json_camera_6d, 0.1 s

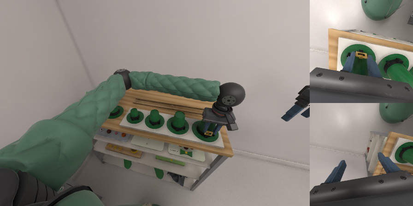R 557 50 405, 1 77 64, -98 12 -14, 89. L 267 134 499, 0 79 62, -96 -17 21, 33. Base. Head 14 39. Camera 517, -1 -77 -64
{"right": {"position": [0.557, 0.050, 0.405], "rotation": [0.186, 0.626, -0.757, -0.983, 0.123, -0.140], "gripper": 0.089}, "left": {"position": [0.267, 0.134, 0.499], "rotation": [-0.270, 0.596, -0.756, -0.963, -0.166, 0.213], "gripper": 0.033}, "base": [0.000, 0.000, 0.000], "head": [0.249, 0.687]}

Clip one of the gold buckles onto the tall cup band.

{"right": {"position": [0.557, 0.050, 0.405], "rotation": [0.186, 0.626, -0.757, -0.983, 0.122, -0.140], "gripper": 0.089}, "left": {"position": [0.267, 0.138, 0.503], "rotation": [-0.270, 0.596, -0.756, -0.963, -0.167, 0.212], "gripper": 0.030}, "base": [0.000, 0.000, 0.000], "head": [0.251, 0.688]}
